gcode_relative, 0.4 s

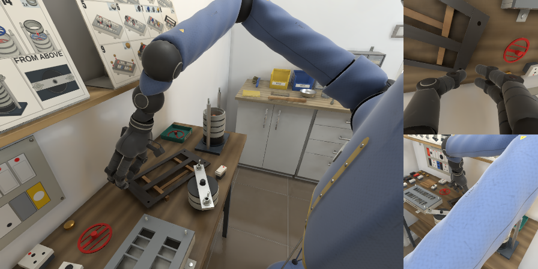R 666 265 869, 28 26 -92, -17 96 22, 16, tips 0 -20 177, 15 18 178, -15 19 178. Base. Camera 228 508 1279, 48 -72 -51, -83 -55 -1

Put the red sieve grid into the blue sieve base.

G91 G1 X-25.3 Y86.2 Z-2.8 A1.0 B-1.2 C9.7 S16.1
